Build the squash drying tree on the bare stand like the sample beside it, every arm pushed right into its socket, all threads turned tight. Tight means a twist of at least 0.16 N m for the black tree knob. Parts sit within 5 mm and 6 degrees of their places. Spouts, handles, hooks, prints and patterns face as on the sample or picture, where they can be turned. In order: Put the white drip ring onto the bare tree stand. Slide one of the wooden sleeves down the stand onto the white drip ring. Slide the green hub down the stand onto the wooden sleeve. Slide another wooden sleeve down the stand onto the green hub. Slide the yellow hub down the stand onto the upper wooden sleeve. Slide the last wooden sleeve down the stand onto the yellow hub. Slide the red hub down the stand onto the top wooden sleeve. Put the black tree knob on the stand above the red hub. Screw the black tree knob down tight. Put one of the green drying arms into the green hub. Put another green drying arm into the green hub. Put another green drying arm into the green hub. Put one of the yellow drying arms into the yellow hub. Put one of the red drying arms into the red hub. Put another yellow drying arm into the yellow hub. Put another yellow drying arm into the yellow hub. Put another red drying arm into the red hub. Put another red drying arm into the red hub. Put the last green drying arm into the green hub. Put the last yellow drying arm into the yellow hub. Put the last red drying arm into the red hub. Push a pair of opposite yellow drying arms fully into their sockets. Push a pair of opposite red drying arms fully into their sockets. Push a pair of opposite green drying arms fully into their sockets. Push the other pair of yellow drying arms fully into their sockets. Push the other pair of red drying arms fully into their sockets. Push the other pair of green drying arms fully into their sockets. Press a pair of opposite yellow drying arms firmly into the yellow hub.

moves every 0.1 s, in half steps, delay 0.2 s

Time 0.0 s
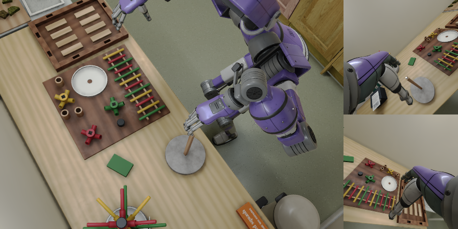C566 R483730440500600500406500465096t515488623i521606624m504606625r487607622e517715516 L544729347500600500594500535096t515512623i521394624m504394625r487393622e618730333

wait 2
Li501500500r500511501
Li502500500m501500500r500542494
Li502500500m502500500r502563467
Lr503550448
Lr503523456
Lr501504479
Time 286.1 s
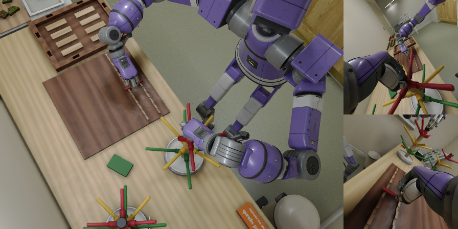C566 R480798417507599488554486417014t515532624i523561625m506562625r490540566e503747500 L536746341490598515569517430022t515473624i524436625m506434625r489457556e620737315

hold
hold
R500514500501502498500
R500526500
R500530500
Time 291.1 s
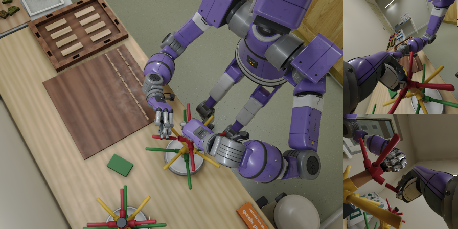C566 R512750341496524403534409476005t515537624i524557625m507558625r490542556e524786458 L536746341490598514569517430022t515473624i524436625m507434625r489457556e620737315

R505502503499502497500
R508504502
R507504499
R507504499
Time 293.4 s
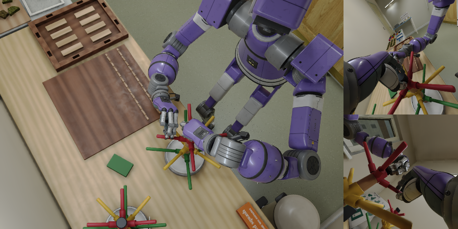C566 R517751342495524403532408476008t514535624i524559625m507559625r490543556e526788460 L537746340490599514569517430026t516475624i524435625m507434625r489457556e620737315

Rt501497500i500503500m500503500 Lt499505500i500493500m500494500r500501502
Ri500502500 Lt499505500i499492500r500501505
Rr500499504 Li499494500r501503507
Rr500498506 Lt500501500r501502507
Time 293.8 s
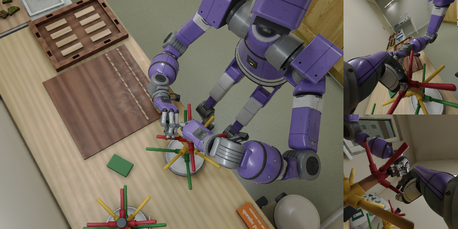C566 R517752341495524403532409476014t515533624i524562625m507561625r490543556e526788460 L536747340491599514569517430034t515479624i524430625m507429625r489457557e620737315

R501500503r500497507 L500496500t500499500
R499496520r500499505 L500476500m499499501r500500503
R496490541501500503500r500500504 L499454497503498499500
R495494570505502516500 L495446493510488489500
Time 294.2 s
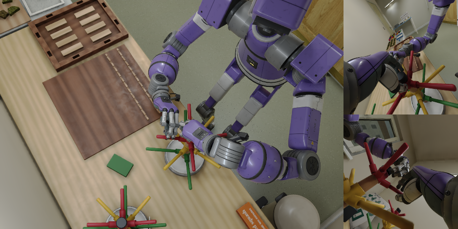C566 R517751342495524403532409476015t515532624i524562625m507562625r490540563e526788460 L536747340491598515569517430039t515481624i524426625m507427625r490460565e620737315

R495504590506506531500e489476598 L488454485519478481500
R504518599509510539500 L476472476527470474500
R515534601510510541500 L468488467534466470500
R537552583511506547500 L460498465534464470500
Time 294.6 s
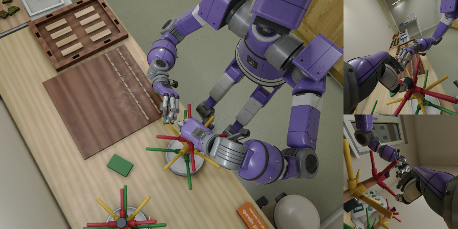C566 R516751358488526404545415471015t515532624i524562625m507562625r490541566e523785474 L535736338498597524578517439039t515480624i524426625m506426626r490460566e616732314

R561562564512502549500 L455506465532464469500
R581562539509496548500 L451510469532464469500
R588552517507490542500e523492533 L451514474532464469500
R588540506504488539500e502490517 L448518475532462469500
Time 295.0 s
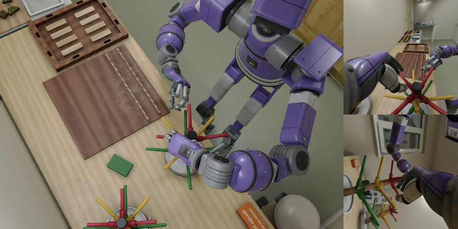C566 R525762374476528407569437463015t515532624i524562625m507562625r490541566e532781495 L526736332510587548593509465039t515480624i524426625m506426626r490460566e608729316

R579526501505488534500e494494506 L448518479531464471500
R564518500504488527500 L452522484530466473500
R547510498502490522500 L456520488528470476500
R528506494501494514500 L466520491524474481500
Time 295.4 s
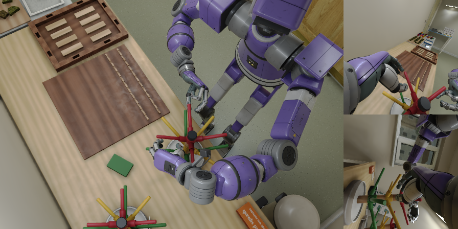C566 R543769375476524406586460468015t515532624i524562625m507562625r490541566e535780500 L516739328512570570599492491039t515480624i524426625m506426626r490460566e598727320

R517502493502498510500 L473520495518478483500
L484520496514482487500
L492516498509488491500
L498510499506494494500
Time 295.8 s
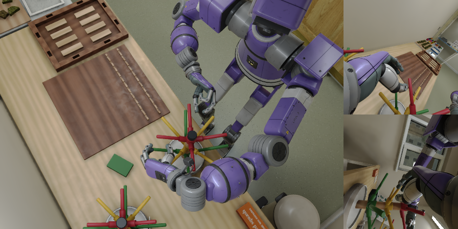C566 R549770374477523405590469470015t515532624i524562625m507562625r490541566e536781498 L509742327507556583597478506039t515480624i524426625m506426626r490460566e592727323

hold
hold
hold
L500500500
hold
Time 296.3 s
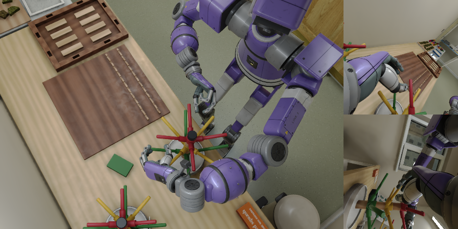C566 R548770374477523405590469470015t515532624i524562625m507562625r490541566e536781498 L508744327506552585596474509039t515480624i524426625m506426626r490460566e592729323

R502500501
R504500502
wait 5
Lt509495501i501492501m500498500r500500501
Lt536478495i502476499m500484503r500501513
Lt551457481i503448486m500450497r497483542
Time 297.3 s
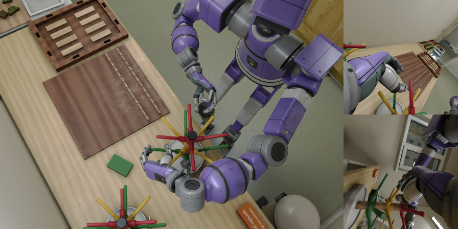C566 R549770375477523405590469470015t515532624i524562625m507562625r490541566e536781498 L508744327506553585596474509039t515480624i524426625m506426626r490460566e592729323

Lt541441464i502447477m499433483r494435550
Lt506437455i501459474r493404522
Lt489456467m498469478r495414487
Lt492482485i500494494m499491492r499461483
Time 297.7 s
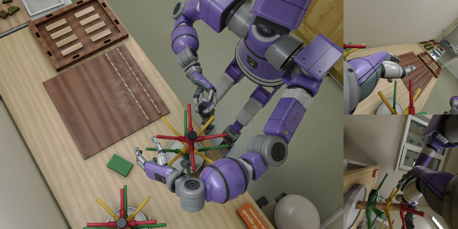C566 R549770375477523405590469470015t515532624i524562625m507562625r490541566e536781498 L508744327506553585596474509048t568440607i527377615m506378624r487441610e592729323

Lt496496497i499505504m500499499r500490492
Lt501501500i498525514m500517511r501507505
Lt502503502i497546511m500541514r502527512
Lt504505503i497548501m500551507r503548508
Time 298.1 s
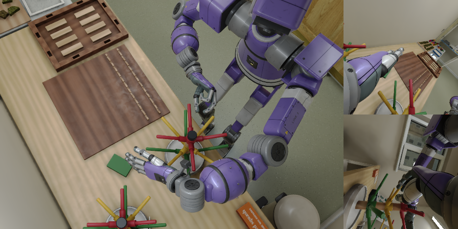C566 R549770375477523405590469470015t515532624i524562625m507562625r490541566e536781498 L508744327506553585596474509029t561400576i527360600m504351606r483360603e592729323

Li499534492m500545494r503550497
Lt502502502r502531493
Lt501501501i500505497
Lm500503498r500504498
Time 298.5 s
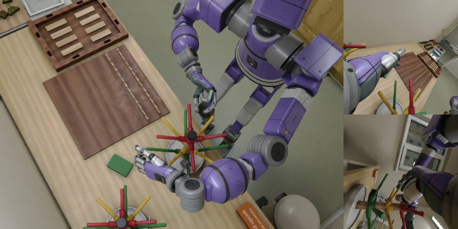C566 R549770375477523405590469470015t515532624i524562625m507562625r490541566e536781498 L508744327506553585596474509000t564403579i523414608m505406617r486408612e592729323

Lr500502498
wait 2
Rt509504500i501509502m500503501r500499501
Rt534519494i502535500m500517505r500499513
Rt548536480i503561487m500548503r498517543
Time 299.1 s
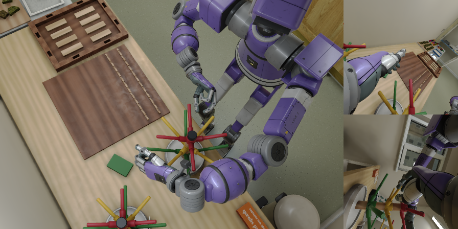C566 R549770375477523405590469470015t515532624i524562625m507562625r490541566e536781498 L508744327506553585596474509000t564404580i523419605m505416611r487422606e592729323

Rt540550464i501561477m498574486r494566551
Rt509554457i500542477m498563478r493597521
Rt495537468m498536480r495582491
Rt495515485i500509491m499516486r498540480
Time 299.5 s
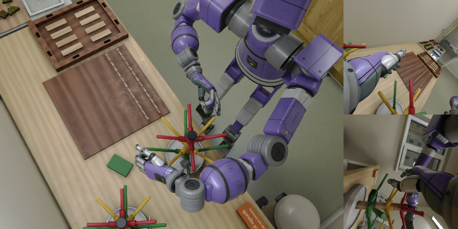C566 R549770375477523405590469470036t565565606i527620616m507611629r488559611e536781498 L508744327506553585596474509000t564404580i523419605m505416611r487422606e592729323

Rt497504496i500501498m499505495r499514487
Rt501500500i498478511m500488507r500499500
Rt501498502i497455510m500460514r502475512
Rt502496504i497449500m500447508r504450512
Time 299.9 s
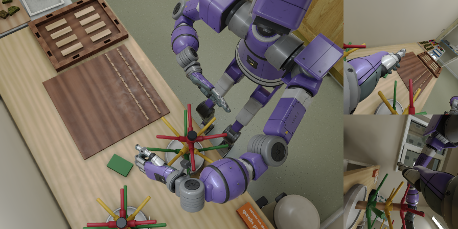C566 R549770375477523405590469470029t563600575i527639602m504650606r482641602e536781498 L508744327506553585596474509000t564404580i523419605m505416611r487422606e592729323

Ri498465491m500453495r504448501
Rt501497502r502467494
Ri500495497
Rm500497498r500494497
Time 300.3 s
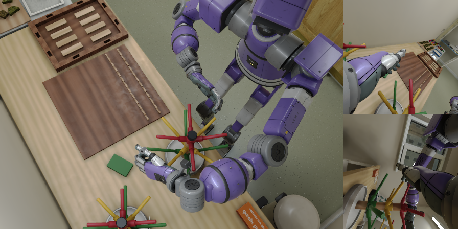C566 R549770375477523405590469470000t564597579i523585608m504594617r486594613e536781498 L508744327506553585596474509000t564404580i523419605m505416611r487422606e592729323

Rr500497498
R501500498501498503500
R504500497502494505500 L504514502
R510500498506488510500 L508532506502504501500
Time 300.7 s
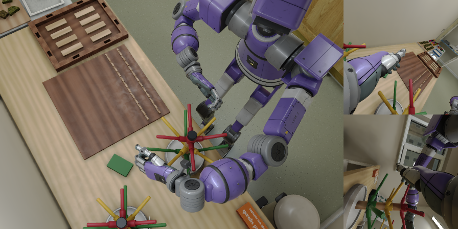C566 R549770375477523405590469470000t564596579i523580605m504584611r487579606e536781498 L508744327506553585596474509000t564404580i523419605m505416611r487422606e592729323

R523498492508480515500 L515552506503512504500
R535492480508472520500 L521566507503518504500
R543490457509472521500 L521572507502518501500e499524506
R548488435511476522500 L517570507498512499500e498522504
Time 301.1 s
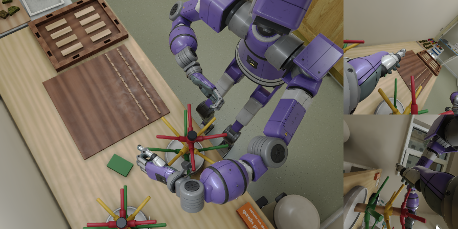C566 R552770374483525405595477477000t564595579i523580605m504584611r487578606e532781495 L510750328508552585597476505000t565404580i523419605m505416611r487422606e593733323

R540492424512488520500 L512564507498508499500
R523502426513502514500 L511554508498506499500
R504514441512512507500 L510544512499506497500
R490518454510516503500 L510530512
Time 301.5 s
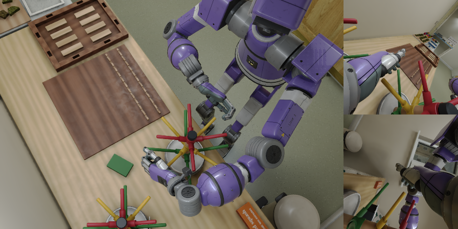C566 R561768362494530405599493492000t564595579i523580605m504584611r487578606e526787472 L514764329516552584597476496000t565404580i523419605m505416611r487422606e593738325

R483520468508516502500 L507516508
R482518479505512503500 L504504502
R488512489 L500500500
hold
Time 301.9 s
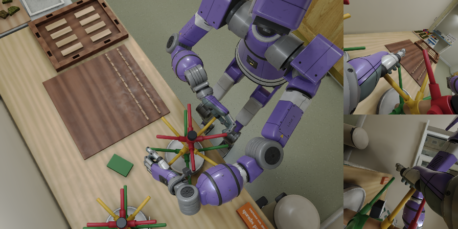C566 R560772351484537408598498482000t564595579i523580605m504584611r487578606e530790459 L516771331519552583596475493000t565404580i523419605m505416611r487422606e594742325

hold
R500500500
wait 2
R496502498 L503502504
R492504494e503502495 L507504508
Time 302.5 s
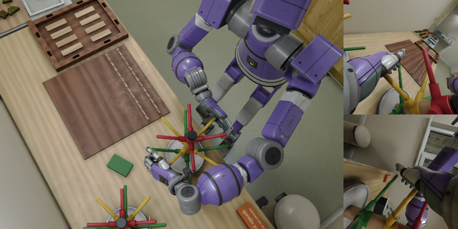C566 R558774350481537409598499479000t564595579i523580605m504584611r487578606e530790459 L516771331519552583597475494000t565404580i523419605m505416611r487422606e594742325

R489504490e502502492 L511506510
R490506488e499498493 L511506510500502500500
R487506486 L511506513
R484506487 L512508515
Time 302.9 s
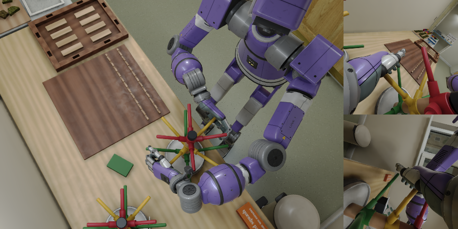C566 R556775348481537409598499479000t564595579i523580605m504584611r487578606e531791458 L518772333519552583597475493000t565404580i523419605m505416611r487422606e597744324

R478506486 L513508514
R474508481 L516512517
R475510480 L513514518
R476510481 L512514515
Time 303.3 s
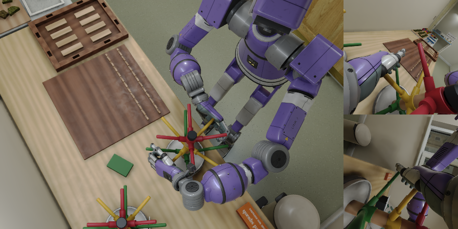C566 R554775347481537409598499479000t564595579i523580605m504584611r487578606e529790457 L520773335520553583597475493000t565404580i523419605m505416611r487422606e600746324

R476510481 L513514518
R478510482 L513516518
R483508484 L511516517
hold
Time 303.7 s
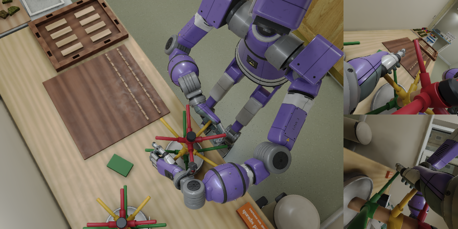C566 R552776345480537409598499478000t564595579i523580605m504584611r487578606e528789457 L521773336521553583596475492000t565404580i523419605m505416611r487422606e602747323

hold
hold
R499500502 L496508500502496501500
R509492516503492499500 L482498483503494504500
R517478527502478496500 L470474464505484516500
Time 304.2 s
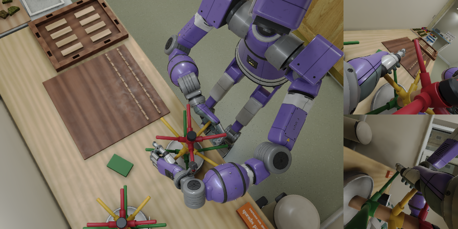C566 R551776345480537409598499478000t564595579i523580605m504584611r487578606e528789456 L521773336521553582596475492000t565404580i523419605m505416611r487422606e602747323

R517466536501464498500e452470506 L468448449507478529500
R511450544500456500500 L484432449510472537500e538500484
R503436549500454500500 L503422456512470541500e566516478
R490434545501454498500 L525420466514470541500e589530481
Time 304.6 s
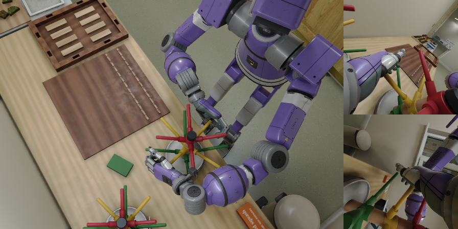C566 R554772350492538408600499491000t564595579i523580605m504584611r487578606e523786458 L516768330509551585599485499000t565404580i523419605m505416611r487422606e600745323

R475444534501456498500 L540428476515470540500
R457458518500456500500 L550448486515472535500
R444476502500458500500 L553472499515474528500
R448488491500466500500 L543496509513478523500
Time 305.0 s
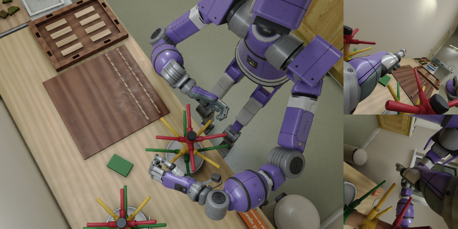C566 R554759359521538410597498523000t564595579i523580605m504584611r487578606e511776456 L518751323476541588597513520000t565404580i523419605m505416611r487422606e616750320

R457496486500472500500 L531510514512482520500
R472502485500478500500 L520514517509486516500
R484504487502484501500 L509512516507490513500
R493502492 L505508512
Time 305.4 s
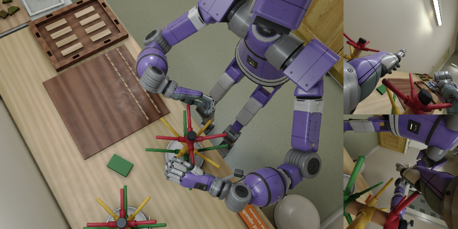C566 R544756358544538419588499547000t564595579i523580605m504584611r487578606e506770447 L527748323455528585588527538000t565404580i523419605m505416611r487422606e634760323

R497502496
R500502500500500500500
hold
R500500500
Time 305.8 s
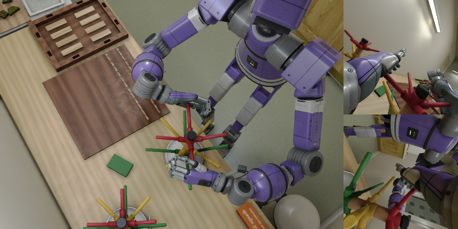C566 R542756357550538422584498554000t564595579i523580605m504584611r487578606e505768443 L528749326450523583585531543000t565404580i523419605m505416611r487422606e638764326

R501500498
R501502494 L499504506
R501504489 L499506515
R500504487 L500508518
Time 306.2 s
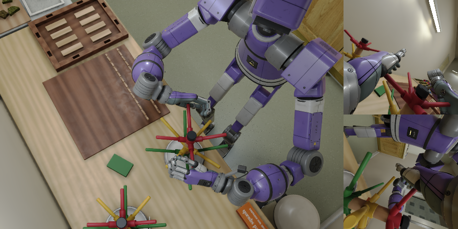C566 R542756357550538423584498554000t564595579i523580605m504584611r487578606e506768443 L528749326450522583585531543000t565404580i523419605m505416611r487422606e638764326

R501506485 L501506516
R500508482 L500506518
R504510480 L499506522
R504512475 L499510527
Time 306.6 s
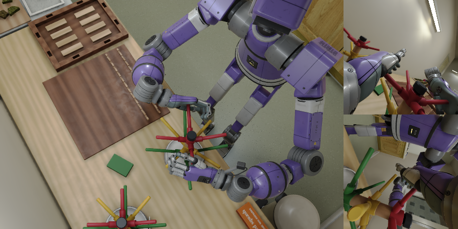C566 R542757354550538423584498554000t564595579i523580605m504584611r487578606e506768440 L528751329450522583585531543000t565404580i523419605m505416611r487422606e639765327

R506514472 L498512529
R505514469 L495514531
R505516469 L495514531
R504514471 L496514529
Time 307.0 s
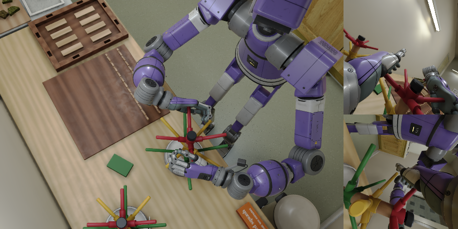C566 R543758352549538422585499553000t564595579i523580605m504584611r487578606e507768439 L529751331450523583585531543000t565404580i523419605m505416611r487422606e640765327

R505512473 L495514527
L494514528
hold
hold
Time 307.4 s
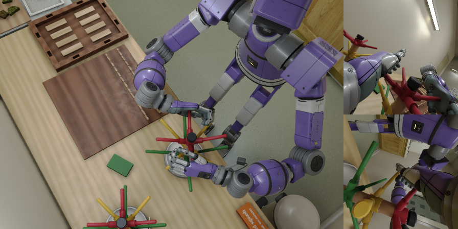C566 R543759349549537421585500553000t564595579i523580605m504584611r487578606e508769437 L529751332450524583585531542000t565404580i523419605m505416611r487422606e640766327

R500508482 L494514528
R501508480 L495514531
hold
hold
hold
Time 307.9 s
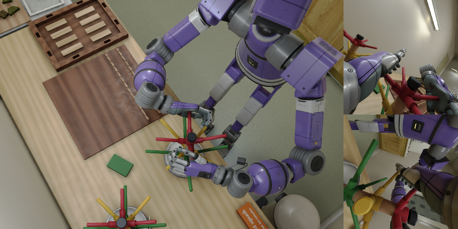C566 R543759348549537421585500553000t564595579i523580605m504584611r487578606e508769436 L529751332451524584585531542000t565404580i523419605m505416611r487422606e640766327

R501502503 L493508510
R499500524 L494504486e496500498
R492514550505498496500 L495510450e486498497
R485536567506500494500 L501524421504496502500e476500499
R487560572506502494500 L505556421
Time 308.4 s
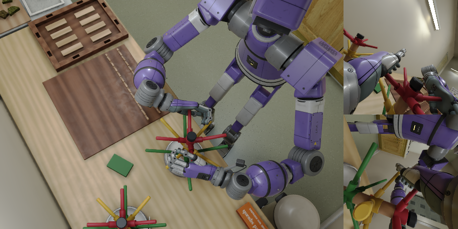C566 R543759352549538422585499553000t564595579i523580605m504584611r487578606e507769438 L528752330451523584586530541000t565404580i523419605m505416611r487422606e639766327

R495574561 L506580442
R502580544500496500500 L507590461
R505578525498494504500 L507586474500498500500
R505570507498496504500 L504578488
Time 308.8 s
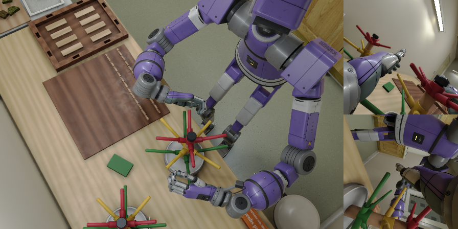C566 R541772365549538422586495552000t564595579i523580605m504584611r487578606e509775454 L529764316450522584585530543000t565404580i523419605m505416611r487422606e633767328

R505560496498496504500 L500566500498498499500
R504544488 L497546510
R503530486499498502500e502502488 L497530514498498499500
R501516489 L498516512
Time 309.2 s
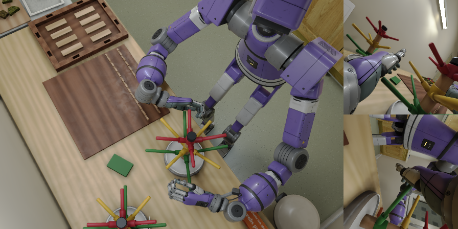C566 R542786367551538423584498555000t564595579i523580605m504584611r487578606e513779458 L530780314449522583584531544000t565404580i523419605m505416611r487422606e629772332

hold
hold
hold
hold
hold
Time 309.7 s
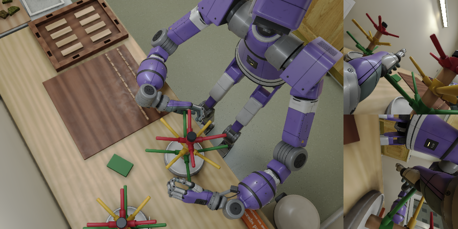C566 R542789365551538423583498555000t564595579i523580605m504584611r487578606e514779456 L529782316448523583584531544000t565404580i523419605m505416611r487422606e630774333

R502502496 L498504508
R502504492 L498506517
R502506488 L498508521
R501506485 L498506517e510504503
R501508480 L498506517e510502503
R502508479 L498508521
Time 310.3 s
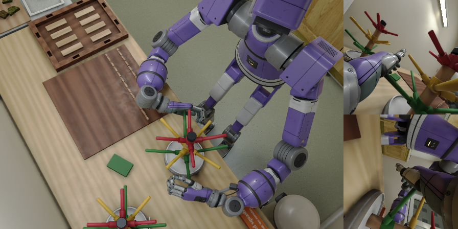C566 R543790363551538423583498555000t564595579i523580605m504584611r487578606e514780454 L529783319448523583584531544000t565404580i523419605m505416611r487422606e631775334

R502510474 L497510528
R502514470 L495514531
R503514468 L495514531
R504512471 L494514528
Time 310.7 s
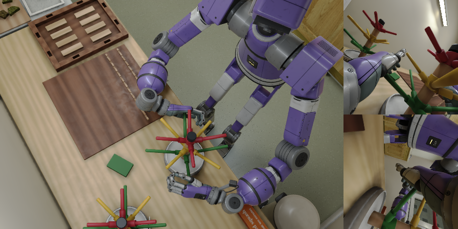C566 R543791361551538423584499555000t564595579i523580605m504584611r487578606e515780452 L529784321448523582584531544000t565404580i523419605m505416611r487422606e632775335

R502510474 L493516530
R501508476 L494516533
R503506481
hold
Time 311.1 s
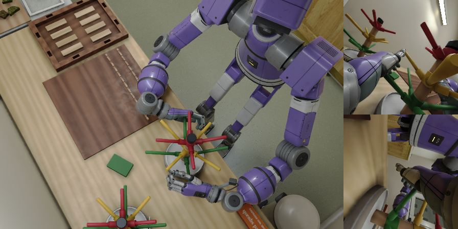C566 R543792357550538422584499554000t564595579i523580605m504584611r487578606e515780449 L529784322449524582584531544000t565404580i523419605m505416611r487422606e633776335

hold
R502498505 L494506506
R499488527506498494500 L499494484503494504500
R494476537515502481500 L514462460499474511500
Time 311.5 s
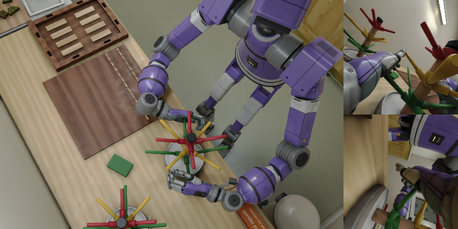C566 R543793357550538422584500554000t564595579i523580605m504584611r487578606e515780449 L529784323449524583585531543000t565404580i523419605m505416611r487422606e633776335

R486468540524508467500 L538436450493458517500
R480464533530512460500 L561426462490452519500
R476464524534514457500 L570428483489450521500e607512545
R472466515531514458500 L565442510491454522500e593522563
